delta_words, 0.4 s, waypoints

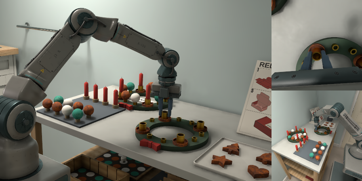R 132 444 1218, 1 100 0, 95 -1 -30, 25. Base. Camera 491, 1 28 96, 100 -3 0

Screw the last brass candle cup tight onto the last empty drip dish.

R away 1 cw 50 close 6 B500500500
